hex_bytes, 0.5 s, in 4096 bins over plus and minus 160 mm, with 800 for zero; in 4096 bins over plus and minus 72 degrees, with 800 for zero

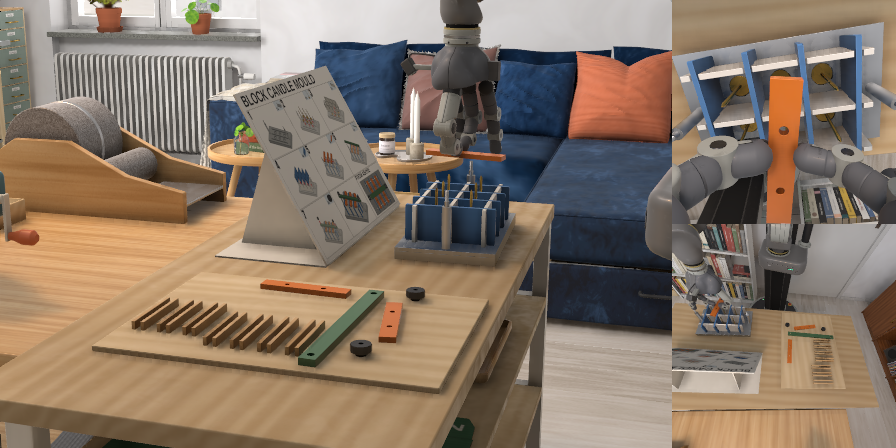R 203 329 1711, 0 100 0, 46 0 89, 14, tips 0 -21 158, 30 95 176, 0 17 160, -30 95 176. Camera 1264, 0 26 97, 100 1 0

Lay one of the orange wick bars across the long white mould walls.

8E0A6A9C58037FA6C9FF0800800800800800800800800800800800800
